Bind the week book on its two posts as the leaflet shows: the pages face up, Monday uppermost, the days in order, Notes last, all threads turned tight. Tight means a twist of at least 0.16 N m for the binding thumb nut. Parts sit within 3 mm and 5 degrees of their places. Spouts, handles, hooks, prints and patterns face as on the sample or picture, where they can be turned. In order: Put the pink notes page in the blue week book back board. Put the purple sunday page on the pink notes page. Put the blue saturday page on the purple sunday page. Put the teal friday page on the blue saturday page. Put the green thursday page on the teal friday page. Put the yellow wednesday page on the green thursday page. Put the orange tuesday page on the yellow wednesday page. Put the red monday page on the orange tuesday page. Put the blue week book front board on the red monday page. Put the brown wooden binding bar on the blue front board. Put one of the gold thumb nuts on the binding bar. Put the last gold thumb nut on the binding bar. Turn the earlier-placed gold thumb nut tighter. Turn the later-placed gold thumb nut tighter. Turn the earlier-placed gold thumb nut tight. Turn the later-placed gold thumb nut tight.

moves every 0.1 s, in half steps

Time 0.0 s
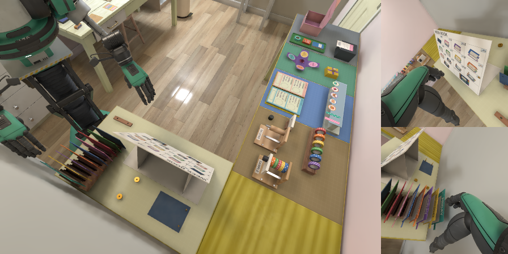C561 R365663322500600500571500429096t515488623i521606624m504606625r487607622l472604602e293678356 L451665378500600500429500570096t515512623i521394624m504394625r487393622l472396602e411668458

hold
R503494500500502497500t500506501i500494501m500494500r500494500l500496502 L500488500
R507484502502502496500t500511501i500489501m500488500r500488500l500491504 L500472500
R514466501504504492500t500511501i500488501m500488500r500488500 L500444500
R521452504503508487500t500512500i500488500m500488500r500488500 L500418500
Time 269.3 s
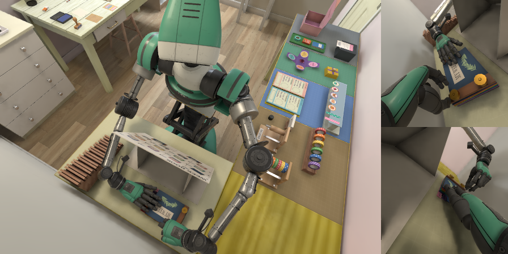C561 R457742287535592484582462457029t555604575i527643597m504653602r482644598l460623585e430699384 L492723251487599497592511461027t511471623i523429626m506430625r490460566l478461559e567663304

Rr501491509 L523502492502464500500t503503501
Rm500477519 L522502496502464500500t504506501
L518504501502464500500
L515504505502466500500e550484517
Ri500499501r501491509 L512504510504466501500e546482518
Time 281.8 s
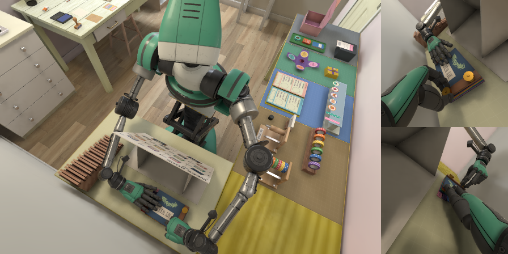C561 R457742287535593485582462457030t555604575i527644596m504654601r482645597l460623585e430699384 L496725253494600498587504451013t521466624i524438625m506439625r490457556l478458551e566662303

hold
Ri500497503 L499504496500506498500t487469485
L499504496500520500500
Rr500492509 L499504496500528500500
Ri500497504 L499504494502526500500
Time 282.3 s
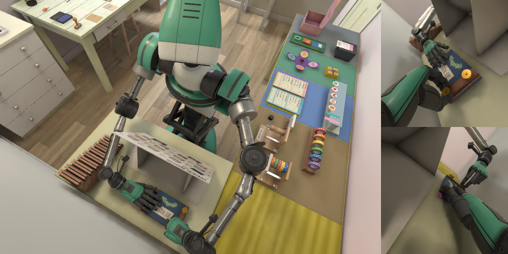C561 R457742287535593485582462457030t555604575i527643596m504654602r482645597l461623585e430699384 L496725253494600499580504440014t520466624i524438625m506438626r490457556l478458551e562662303

Ri500496504 L499504494502518500500
Ri500497504 L499504494500508500500t488469485i497516494m500517492
hold
Rm500475520r500493508
hold
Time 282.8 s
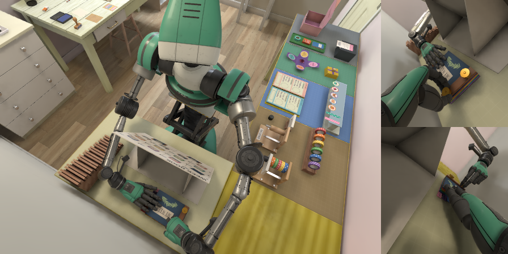C561 R457742288535593485582462457030t555604575i527643597m504653602r482645597l461623585e430699384 L496725253494600499577504436015t517467624i523438625m507437626r490457556l478458551e559663303

Rr500494507 L499504496
Rr500493507
Rr500492508
Ri500498502r500493507
Rr500494506 L497504494500498500500t495478491i499511496m499513494
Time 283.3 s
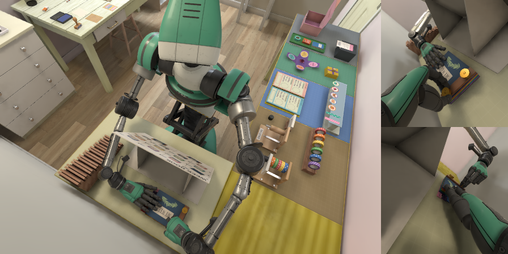C561 R458742287535593485582462457029t555604575i527643597m504653602r482645598l461623585e430699384 L496725253494600499577504436015t516467624i523439625m507436626r490457556l478458551e559663303

Rr500493506 L497504494500486500500t497493498i500503499m500504499
Rr500493507 L497502494500476500500t500501500i500499500m500499500
L497502494500476500500t499501500i499498500
Rr500492508 L497504494500478500500t499501500i499498500m500499500
Rr500493508 L497504496500470500500t499501500i499498500m500498500
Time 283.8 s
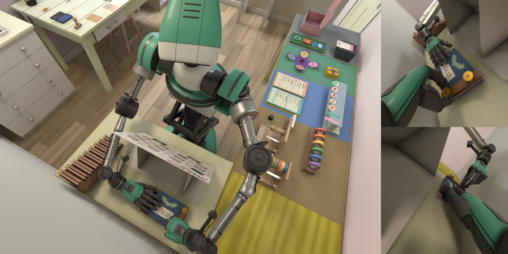C561 R458742287535593485582462457030t555604575i527643597m504653602r482645597l461623585e430699384 L496725253494600498586504449020t517470625i523436625m507434626r490457556l478458551e566662303

L499502496500456500500t499506499i500494500m500494499r500501502l500501501
L500502498502440500500t498507499i500492500m499495499r500502504l500502504e564480514
Rr500493507 L500502500500438500500t498506500i500494500m499497499r500504505l500501503
L498502500500460502500t499502500i500499500m499500500r500502506l501501505
L498502498500484502500r500500504
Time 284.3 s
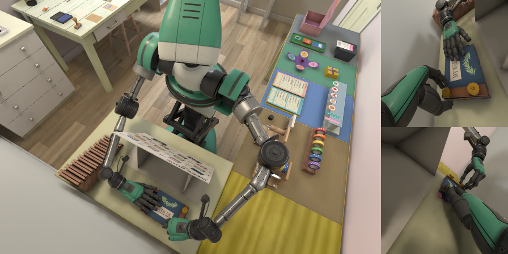C561 R458742287535593485582462457030t555604575i527643597m504653602r482645597l461623585e429699384 L496724253495600495599505491033t515477624i523429625m506429625r490460562l478460556e579659307

Rr500493507 Lt500499500r500499503l500500503
Rm501476520 Lr500500502l500500502
L499500496r500500502l500500502
L501488496r500500502
L502474502502502500500
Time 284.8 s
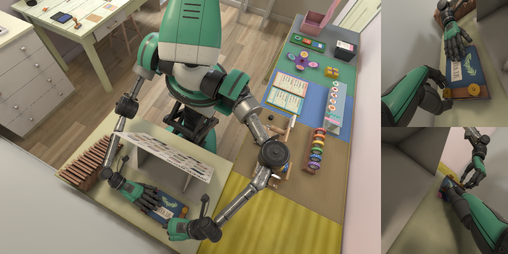C561 R458742287535593485582462457030t555604575i527644597m504654602r482645597l461623585e429699384 L496724253495600495600504491032t515476624i523430625m506430625r490460565l478460559e580658307

L512472520504506497500l501501501
Rm500475520 L526478538507512497500
Rr500492508 L534490552512516498500
L535498554512516498500
L529508545512514498500e525498512
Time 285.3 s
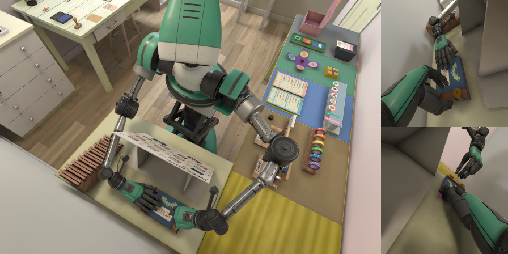C561 R458742287535593485582462457030t555604575i527643597m504653602r482645597l461623585e429699384 L503718265497600502598503481032t515476624i523430625m506430625r490460566l479461560e588657310

L520512531508510499500
hold
L502504502
L499502496502500500500
hold
L497506496
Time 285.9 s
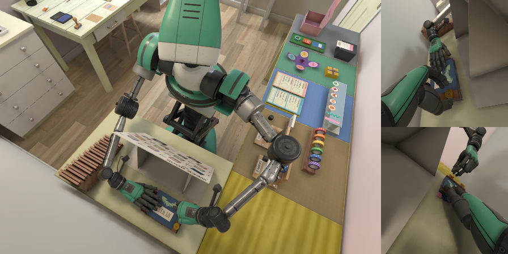C561 R458742287535593485582462457029t555604575i527643597m504653602r482645597l461623585e429699384 L505720269497600505597504478032t515476624i523430625m506430625r490460566l479461560e590657311

L497514496
L497522496
Rr500493508 L497526496500498502500
Rm500476519 L499524496
L499514496500500500500
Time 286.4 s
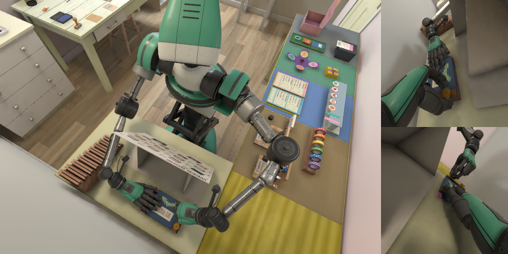C561 R458742287535593485582462457030t555604575i527643597m504653602r482645597l461623585e429699384 L505724269497600505598504478032t515476624i523430625m506430625r490460566l479461560e590658311

Rr500493507
Rr500494507
hold
Rr500494507 Lt500498500i500503500m500504500
Rr500493507 Lt500496500i500504500m500505500
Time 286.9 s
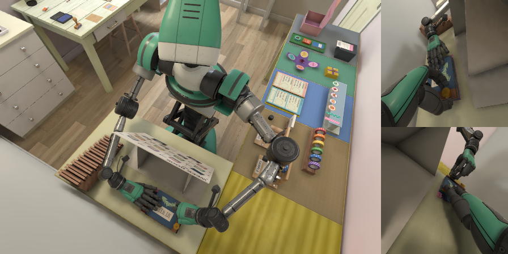C561 R457742287535593485582462457030t555604575i527644597m504653602r482645597l461623585e429699384 L505724269497600505597504478031t515476624i523430625m506431625r490460566l479461560e589658311

L501504496i500504500m500505500
Rm500476520 Lt500496500i500504500m500505500
Rr500494506 Lt500497500i500504500m500501500
Rr500493507 Lt500497500i500504500
Rr500492507 L499504496500506500500t499497500i500499500
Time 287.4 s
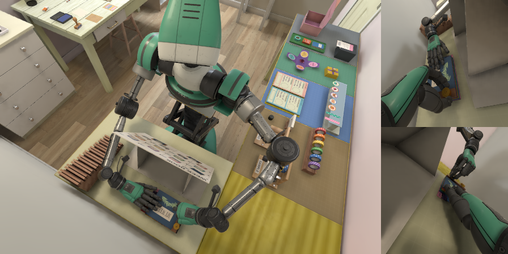C561 R457742287535593485582462457030t555604575i527644596m504654601r482646597l461623585e429699384 L505724269497600505597504478021t516471624i523436626m506434626r490460566l479461560e589658311

L499504496500530500500t499497500i500499500
L499504494500556500500t499500500i500502500m500502499
L499504494502568500500t501488496i499509498m500508497r500500498l500499498e429504471
Rr500494507 L499504494502564500500t502482494i499512497m500511496r500500497l500500497
L499502496502540500500t502479492i499511496m500512495l501500497
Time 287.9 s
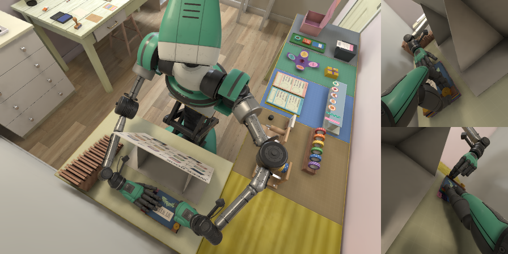C561 R457742287535593485582462457030t555604575i527644596m504654601r482645596l461623585e430699383 L505725268499600506579504439016t517468624i524437626m506436625r490459564l479461558e577660306

Rm500475521 L500502498500516498500t500479492i498512496r500500497l501500497
Ri499497503r500491509 L502502498t499476490i498513495m499512495r500500497
Lt499473488i498515494m499513494l500500498
L501502496502502500500t499470486i498517493m499515493r500500497l500500498
Ri500497503r500491509 L499502496502514500500i497516494l500500498
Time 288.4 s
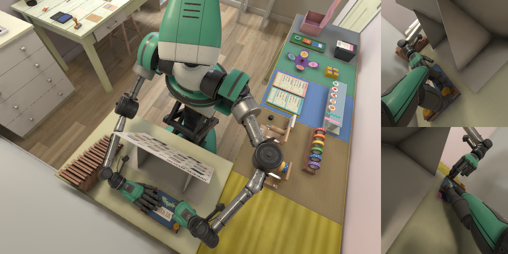C561 R458742287535593485582462457030t555604575i527643597m504654602r482645597l461623585e430699383 L505725268500600506574504433014t518466623i524438625m505437625r490460560l479461554e574660305

L499502496500526500500r500499497l500499498
Ri500497504r501491509 L499502496500524500500l500499498
Ri500496504 L499502496500518500500
Ri500497504r501491510 Lt496471486i498518493m501513494r499499498l500499499
hold
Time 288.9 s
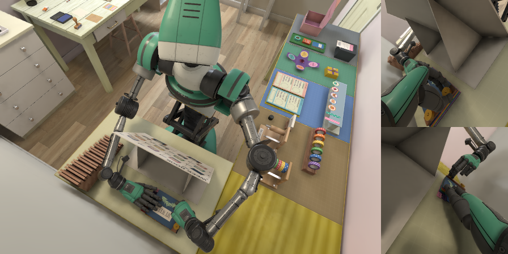C561 R458742287535593485582462457029t555604575i527643597m504653602r483645597l461623585e430699383 L504725268501600506563504422014t520466623i523437625m505438624r490459557l479460552e569661304

Rr500491509
Ri499497503r500491509 Lt494471486r500498499l500499499
L501502496500504498500
L501502496500516498500
L501502496502526500500t493471487
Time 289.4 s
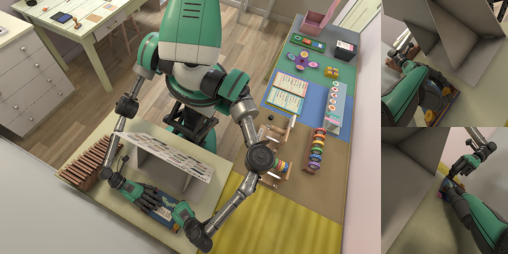C561 R458742287535593485582462457029t555604575i527643597m504653602r482645598l461623585e430699384 L504725268502600505560503420014t520466623i523437625m506438624r490457556l478458551e568661304

L501502496502526500500
L501502496500520500500
Lt492471486
Ri500498502
hold
Rr500492508 Lt491471486
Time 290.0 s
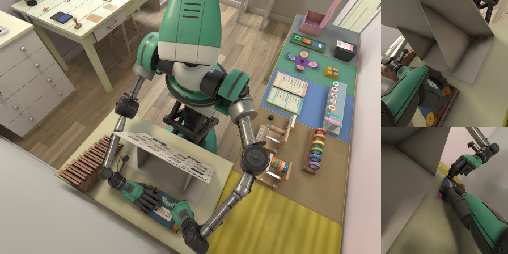C561 R458742287535593485582462457029t555604575i527643597m504653602r482645598l461623585e430699384 L504725268502600506548504413014t519466623i523437625m506437624r490457556l478458551e563662303

L501502496500498500500t494479492i499512496m500509497
L501502496500486500500t498494498i500504499m500503499e514492499
L501502496500476500500t500501500i500499500m500499500
L502502498500476500500t500501500i499499500
L502502498500478500500t500502500i499498500m500499500
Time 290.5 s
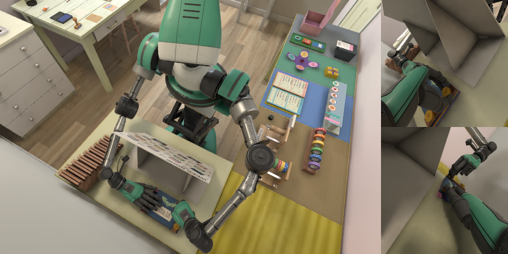C561 R458742287535593485582462457030t555604575i527643597m504653602r482645597l461623585e429699384 L505725268502600506559503419018t519468624i523435625m506435625r490457556l478458551e568660304

Rm500476520 L502502498500470500500t500502500i500498500m500498500
L502502498500456500500t499507500i500494500m500495500r500501502l500501501
L500502498500440500500t498506501i501496500m500494500r500502504l500502504
Ri499498503 L500502498500438502500t497505501m501495500r500504505l501503504e565490520
L500500498500460502500m501499500r500502506l501501505
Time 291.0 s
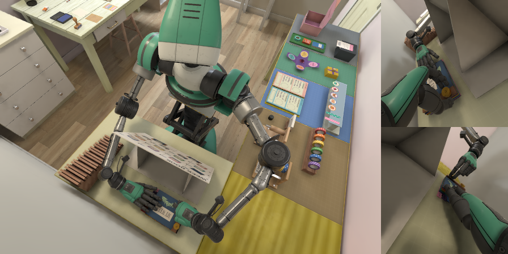C561 R458742287535593485582462457030t555604575i527644597m504653602r482645597l461623585e429699384 L505725268499600505588503453031t517476625i524430625m506428625r490460560l478461554e581659307

L500502498502484502500t498501500m500501500r500500504
Ri500498502 Lr500499503l500500502
Ri500499502 Lr500500502l500500502
R499532504 L499498496500500500500t500503500i500497500m500498500r500500502
R501526504i500498502 L499486496t500509500i500491500m500492500r500500502l500500502
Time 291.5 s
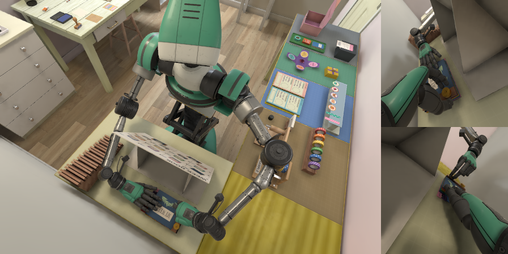C561 R458742287535593485582462457030t555604575i527644597m504653602r482645597l461623585e429699384 L505724269498600506590504456034t515477625i524429626m506429625r490460565l478461558e583659308

R501516504i500497503m500475519 L503468495t500514500i500486500m500486500
R501506504m500476519r500492508 L515450485t500517500i500484500m500483500
R502500502i500499501 L533440471t500517500i500484500m500483500l501500501
R500496502i500501498m501480515 L555440459
R500490502i500502498m501482514r501496504 L572440450502502500500
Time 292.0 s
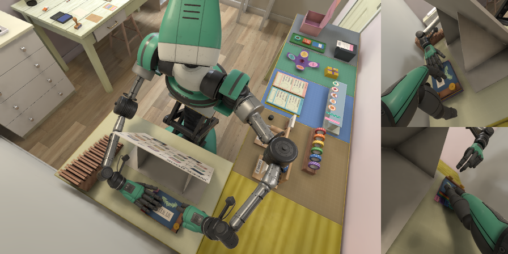C561 R458739287532594488583466456025t555604575i527642599m504646609r482638604l461623585e428699383 L513710262498600506590504456078t515499625i524407626m506406625r490459566l479461560e586656309

R498486502i500502498r501496503 L579442446e500482502
R493478505r501504496 L580444448e498482502
R472468513503500504500m501487509r500507493 L579446452498500498500e496482499
R452460523m501492505r500508493 L572452460e494486499
R430450530m500501499r499504496 L554460471
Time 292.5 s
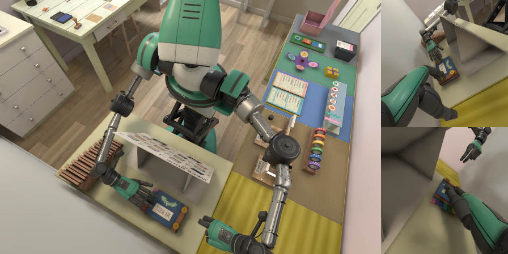C561 R452731291529595489584469455018t555604574i527643597m505631621r483644599l461623585e424697386 L533697250498600506589504455080t515501625i524406626m506405625r490459566l479461560e586652310

R419448536m500514490 L535476481
R413444537m499516488r500502497 L517488491
R416442538r500503497
R420444538m500510490r500503497
R429450534m500507493e465472519
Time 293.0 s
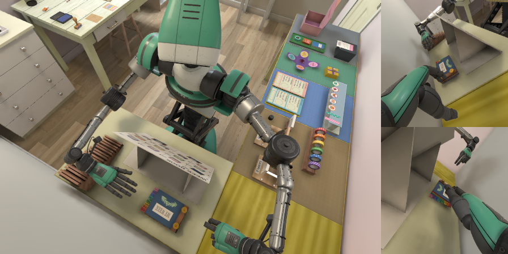C561 R432718299529595490584469455027t555604574i527643597m504648607r482645598l461623585e413693392 L536694249498600506589504455080t515501625i524406626m506405625r490459566l479461560e585651309

R446464527r500502498
R465476519m500502498
R485490509
hold
R500500500r500499501
hold
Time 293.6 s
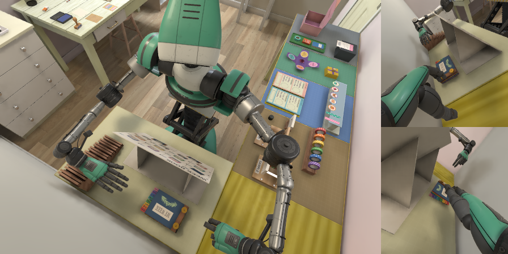C561 R424712303529595490584469455029t555604574i527643597m504653602r482646596l461623585e409689394 L536694249499600506589504455080t515501625i524406626m506405625r490459566l479461560e584651309

hold
Rr500499501
L502498502
L503498504
hold
L500498502
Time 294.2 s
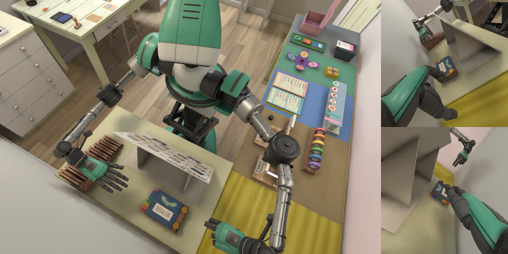C561 R424712303529595490584469455029t555604574i527643597m504653602r483645598l461623585e409689394 L537694249499600506589504455080t515501625i524406626m506405625r490459566l479461560e585651309

hold
hold
hold
hold
hold
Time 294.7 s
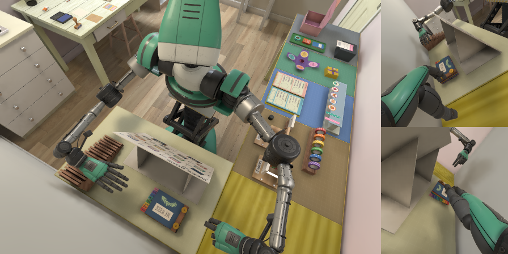C561 R424712303529595490584469455029t555604574i527643597m504653602r483645598l461623585e409689394 L537694249499600506589504455080t515501625i524406626m506405625r490459566l479461560e585651309

hold
hold
hold
hold
hold
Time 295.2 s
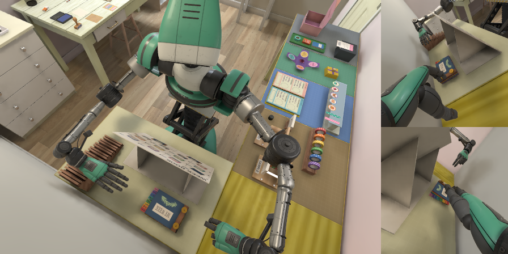C561 R424712303529595490584469455029t555604574i527643597m504653602r483645598l461623585e409689394 L537694249499600506589504455080t515501625i524406626m506405625r490459566l479461560e585651309

done
